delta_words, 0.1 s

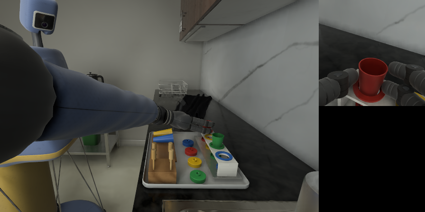R 204 271 687, 90 30 33, 37 -9 -92, 38, tips 0 -31 177, 15 33 178, -15 25 178. Base. Camera 1219, 0 26 97, 100 -1 0

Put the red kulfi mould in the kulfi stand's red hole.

R right 0 open 9t500496500i500503500m500508500
